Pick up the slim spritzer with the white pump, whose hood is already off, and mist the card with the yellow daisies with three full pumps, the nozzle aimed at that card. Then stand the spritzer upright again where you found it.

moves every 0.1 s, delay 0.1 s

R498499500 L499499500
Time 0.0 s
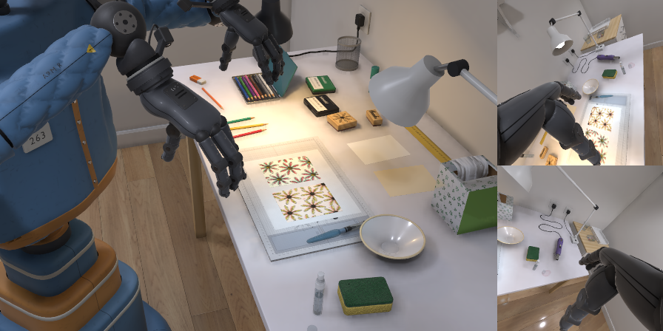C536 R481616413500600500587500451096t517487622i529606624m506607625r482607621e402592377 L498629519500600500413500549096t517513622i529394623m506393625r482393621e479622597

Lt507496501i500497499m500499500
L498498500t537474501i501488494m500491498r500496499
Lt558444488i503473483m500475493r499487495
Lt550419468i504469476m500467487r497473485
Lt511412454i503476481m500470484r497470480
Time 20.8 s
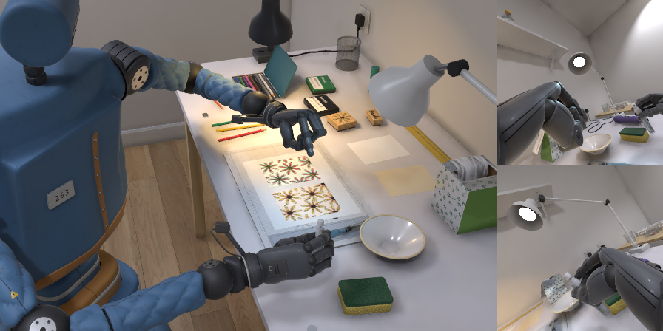C536 R532683449568523570572458445010t516533624i525561625m506557625r487554621e417678391 L534672504537551423445579526000t525457581i523453624m506456575r487460567e457677608

R500496528486505493500 L501502495499504500500
R500498527487506492500e511508522 L501502495499504500500i500499500
R500499527488506491500 L501503494499504500500
R500500528488506490500i498481492m500494497 L501504494499504499500
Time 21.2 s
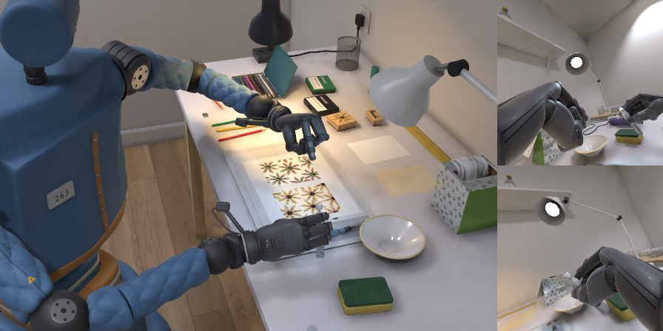C536 R533683460576529558562440449010t516533624i525561625m506557625r487554621e422680399 L535674501532550419446580528000t525457581i523453624m506456575r487460567e460675607

R500500529488506489500 L501503494499504499500
R500501531488507490500 L501504493499504500500i500498501
R500502531489507491500 L501505493499504500500
R501505528491505492500 L502505492499504499500i500499500
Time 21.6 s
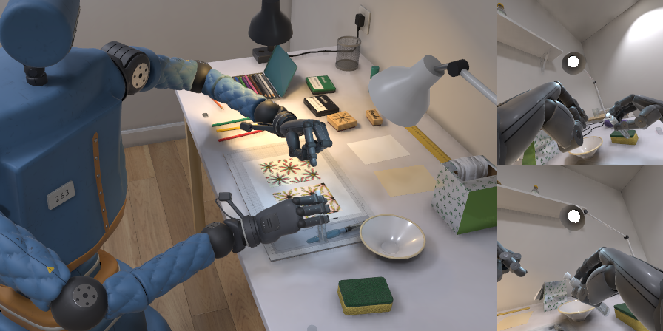C536 R534684473586526545546423457010t516532624i525561625m506557625r487554621e426683412 L536676498527548417448580529000t525457581i523453624m506456575r487460567e464675605

R500506523494504495500 L502504492499504499500
R499503513497502498500 L500502495
R499499504
Li500498501
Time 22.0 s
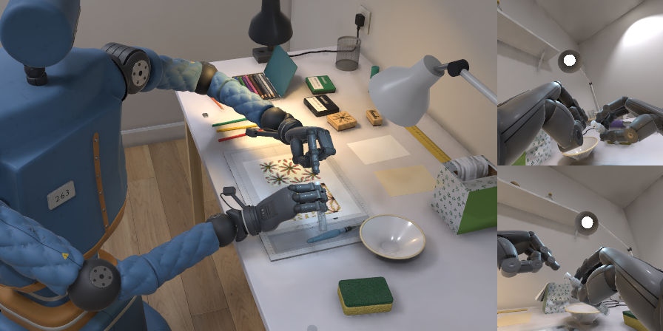C536 R535686481589524538539417461010t516532624i525561625m506557625r487554621e428684420 L536678496524547415451581531000t525457581i523453624m506456575r487460567e466675604

L499498500
Li500499500
hold
L498499499
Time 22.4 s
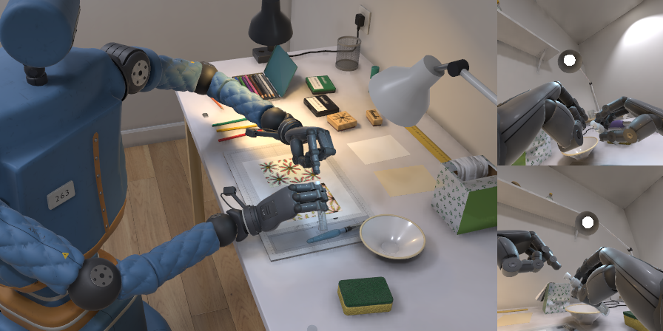C536 R535686481589524538540417461010t516532624i525561625m506557625r487554621e428684420 L537678496524547415450581531000t525457581i523453624m506456575r487460567e466675604

L498502496499501501500
L498505492i500498501
L498504492499501501500
R498498500 L498502495i500499500
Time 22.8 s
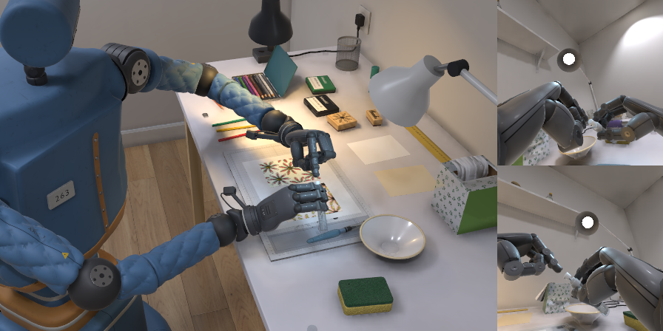C536 R535686481589524538540417461010t516532624i525561625m506557625r487554621e428684420 L536680493522546414450581530000t525457581i523453624m506456575r487460567e467677602

R497497502 L498502496
R497496503 L499503494
R497495504 L499504493i500498501
R496494506t506529489m500495498r500494497e503496503 L499506492
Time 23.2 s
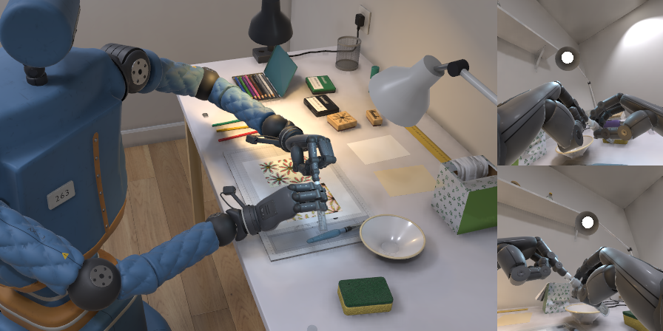C536 R535686481589525538540417461010t515532624i525561625m506557624r487554621e428684420 L536681491522545414450581530000t525457581i523453624m506456575r487460567e468679600

R496493508 L499507492
R496492509 L498507492i500499500
Rt507530488r500496498 L498506493
R496491509 Li500498501
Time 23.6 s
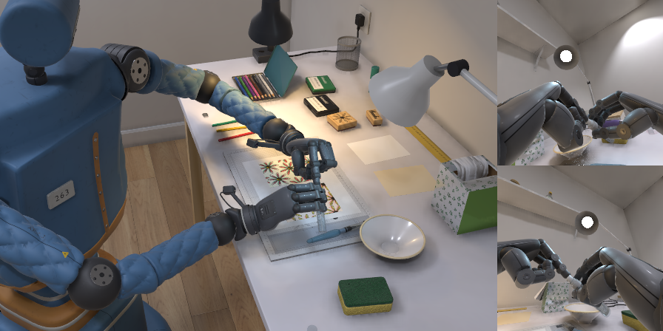C536 R535687481589525537540417461010t514531624i525560625m506557624r487554621e428684419 L537682490522545413450581530000t525457581i523455623m506456575r487460567e468680599

hold
Lt500498499
L498504496i500496501
R498493507 L497501500
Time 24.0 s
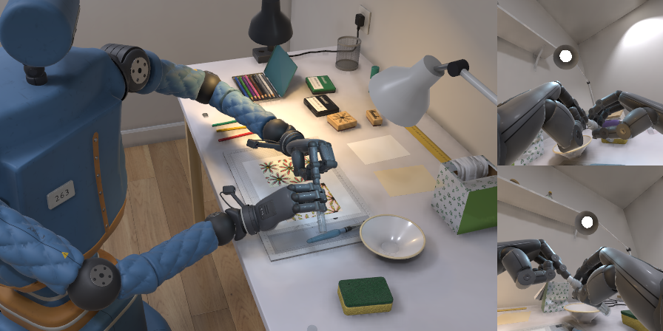C536 R535687481589525537540417461010t514531624i525560624m506557625r487555621e428684419 L537682489522545413450581530000t524457581i523455623m506456575r487460567e468680599

R499495505 L497497505i500496501
R499497503t509530488i499483493m500496498 L497495506i500495502
R499498501 L497494505
R499498499 L498495503
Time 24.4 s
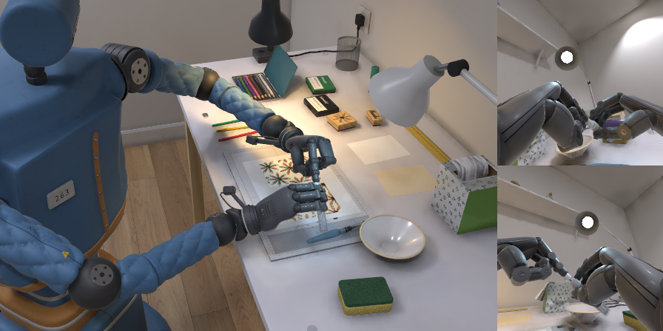C536 R535686481589525538540417461010t517532624i525560625m506557625r487554621e428684420 L536681492522546414450581530000t524457581i524452624m506456575r487460567e467678601

R499498499 L498497502i500499500
Li500502499
Rt504529488i498481492r500498499
hold
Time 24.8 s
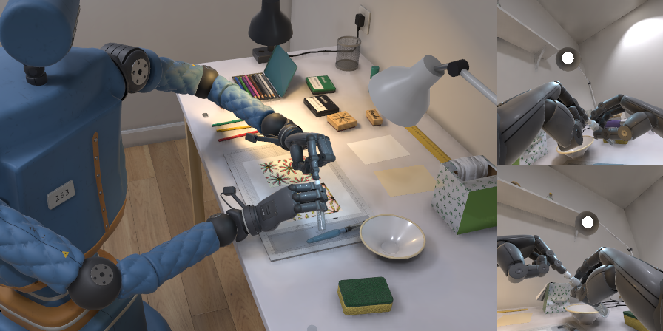C536 R535686481589524539540417461010t518532624i525561625m506557624r487553620e428683419 L536680493522546414450581530000t525456581i524452624m506456575r487460567e467677602

L499498500i500499500
hold
L499498500501500500500
L499498499501499499500
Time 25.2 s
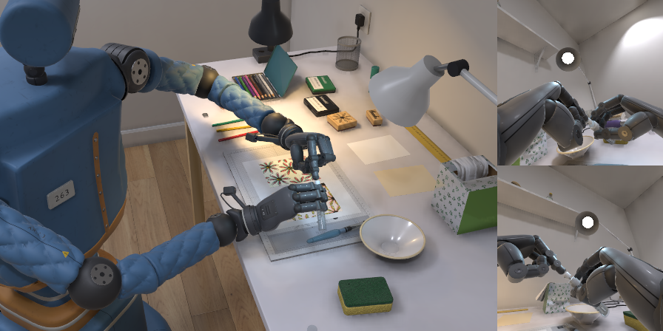C536 R535686481589524539540417461010t518533624i525561625m506557624r487554620e428683420 L536680493522546414450581530000t524457581i524453624m506456575r487460567e467677602

R498497501t503529488 L499500497501499499500
R497496503 L499503494
R497495504 L500503493
R496494506 L500506492
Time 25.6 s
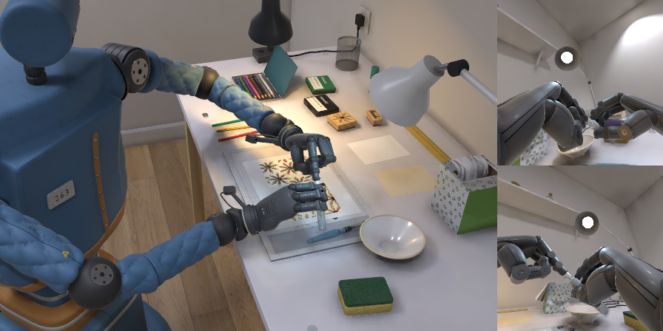C536 R535686481589525538540417461010t516533624i525561625m506557625r487554621e428684420 L537681492523547415450581531000t524457581i523453624m506456575r487460567e468678600

R496493507 L500507492
R496493508 L500507492
Li500497501
Lt500499499
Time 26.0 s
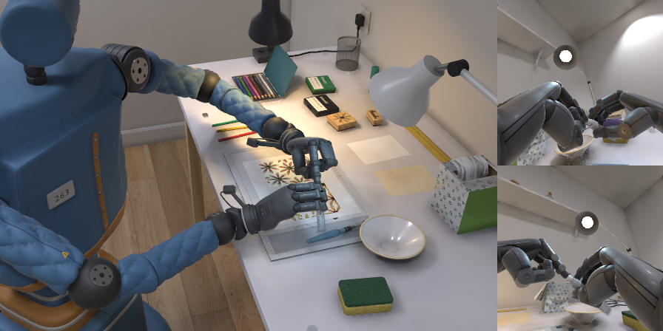C536 R535686481589525537540417461010t514532624i525561625m506558625r487555621e428684420 L537682490523546414450581531000t524457581i523454623m506456575r487460567e468679599

R496492509t509529489
hold
L498504496
R497494507 L497500500i500496501
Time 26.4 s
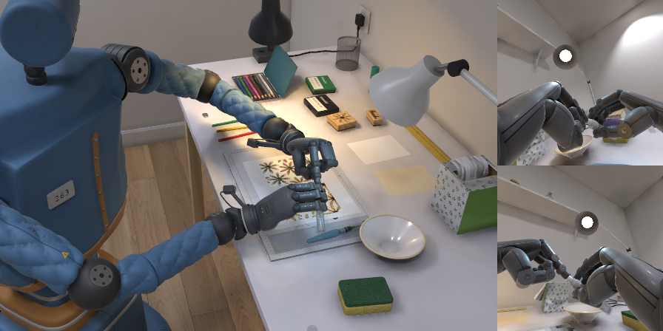C536 R535686481589525537540417461010t514532624i525561625m506557625r487555621e428684419 L537682490523546414450581531000t524457581i523454623m506456575r487460567e468679599

R498496504 L496497505
R499498502 L496495507i500496502
R500499500 L497494506i500495502
L498495504i500497501
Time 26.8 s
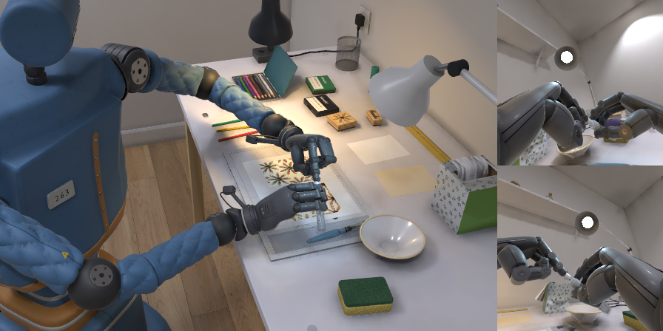C536 R535686481589524538540417461010t517533624i525561625m506557624r487555621e428684420 L536680493523547415450581531000t524457581i524451624m506456575r487460567e467677602

L498496502t499499500i500501500
Li500503499
Li500503499
Li500502499
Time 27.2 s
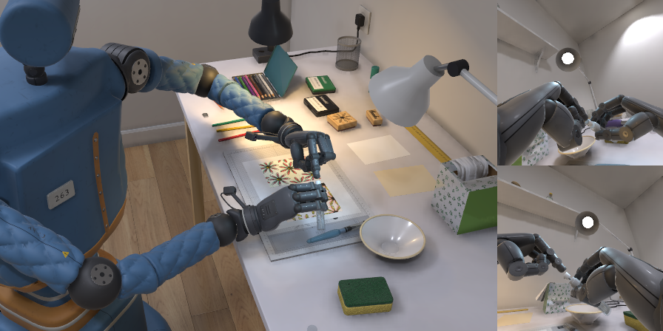C536 R535686481589524539540417461010t517533624i525561625m506557624r487554621e428684420 L536679493523547415450581531000t524456580i524451624m506456575r487460567e467676602

hold
L499499500
L500501500497502502500
L500503499494504503500
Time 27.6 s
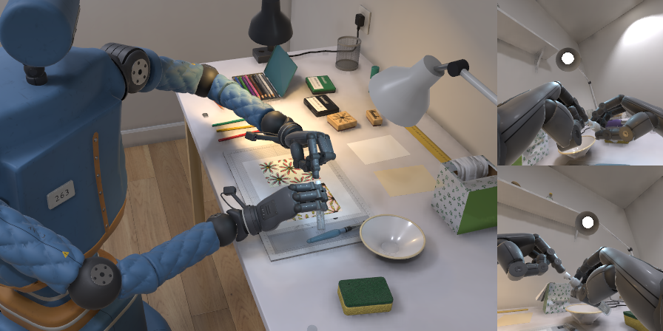C536 R535686481589524539540417461010t517533624i525561625m506557624r487554621e428684420 L536680493522546414450581531000t523455581i523453623m506456575r487460567e467676602

R498498501 L500504497496503502500
R497496502 L499503494
R496494504 L498503492i500497501
R496493507 L498505490
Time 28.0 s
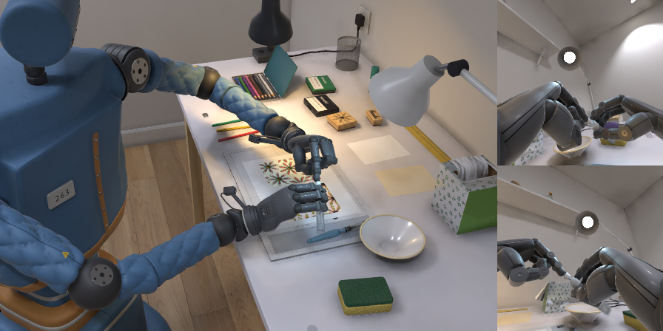C536 R535686481589525538540417461010t517533624i525561625m506557624r487554621e428684419 L537681492518543411448581528000t523455581i523454623m506456575r487460567e468678600

R496493509 L498506490
R496492510 L497506491
L497505493
Rt505529488i499483494m500493496
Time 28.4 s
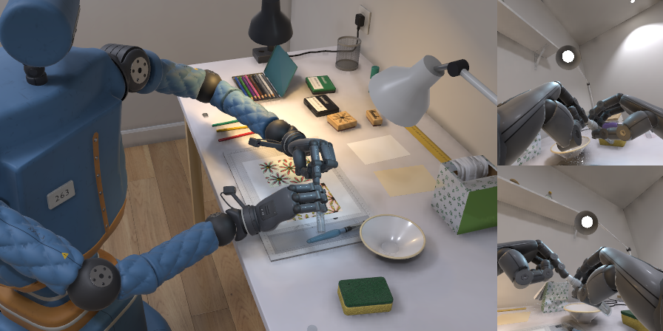C536 R535687480589525537540417461010t515532624i525561625m506557624r487555621e427684419 L537682490518542411449581528000t523455581i523455622m506456575r487460567e469679599

L498505494
Li500494502
R496492511 L498504496
R497493509t507527490i499485495m500494497r500496498 L498501500
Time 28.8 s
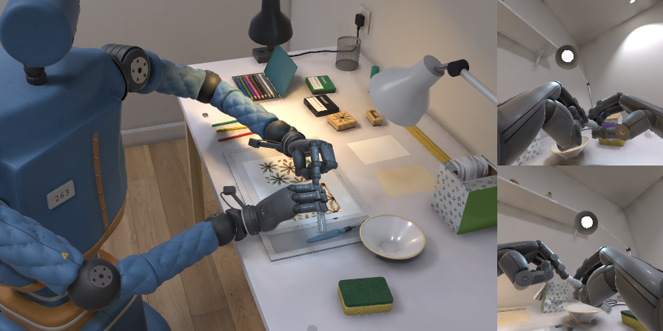C536 R535686480589525537540417461010t512532624i525560624m506557624r487556621e428684419 L537682490518542411449581528000t523455581i523457622m506456575r487460567e469679599

R498495506i499486495 L498497504i501491503
R499497503t507526490i499487495 L498495506500500500500
R499499501t506525491r500497499 L498494506i500498501
Rm500494498r500498499 L498490508i500503500
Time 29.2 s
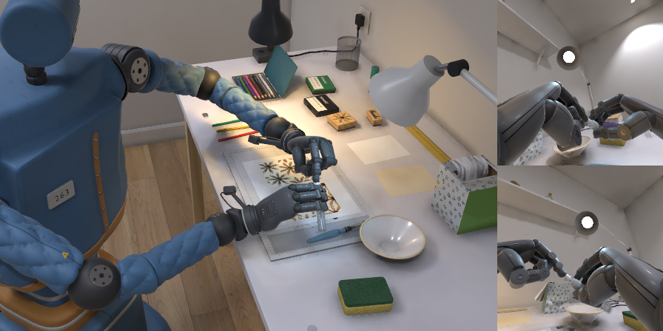C536 R535686481589524538540417461010t514532624i525560625m506557624r487556621e428684420 L536681493518542411448581528000t523455581i524450624m506456575r487460567e468677601

R499498497t504524492 L498486511i500504500
R498495489503499500500t504523492 L497484512i500501500
R497493479506497502500e498496480 L497484512i500502499
R497493472509495503500e496495473 L498486511i500501500
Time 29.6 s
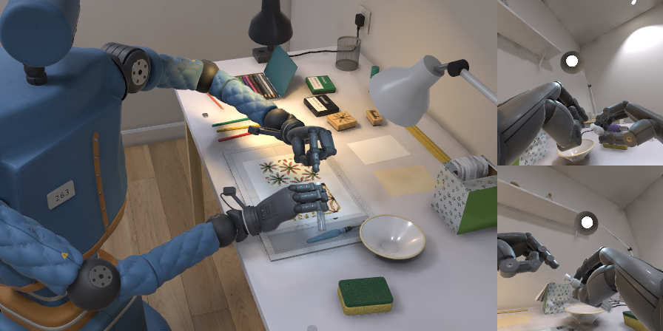C536 R535686478588524540541418459010t514532624i525560625m506557625r487556621e427683415 L536676497518542411449581528000t523456580i524452624m506456575r487460567e467671605

R497494470511493504500e493496473 L498488509i500499500
R497496471512492504500e492497476 L498491507i500499500
R497496472513493504500e492497478 L497493505
R497498473513493505500t503523492m500494497 L498495503
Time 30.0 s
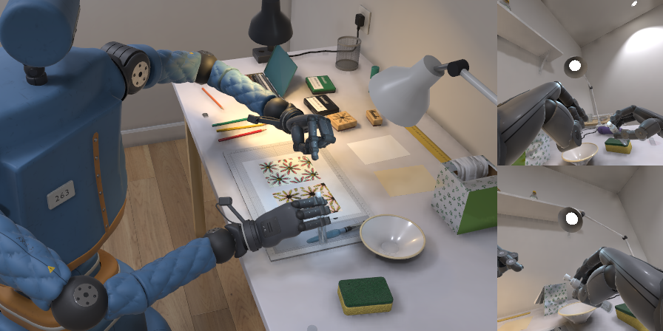C536 R534684466582521553550429451010t514532624i525560625m506557625r487556621e423682404 L536672501518543411448581528000t523456581i524453624m506456575r487460567e466668608

R498498473513492505500
R498498474513492504500
R497499474513493504500
R497500474513493505500
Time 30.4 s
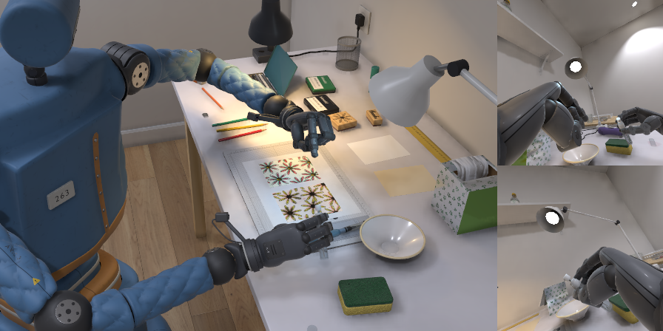C536 R533684455574514566561443444010t513532624i525560625m506557624r487556621e419681396 L536671501518543411448581528000t523456581i524453624m506456575r487460567e466667608

R497500475513493505500
R498500475513493504500e497492488
R498501474513492504500
R497501474513492505500
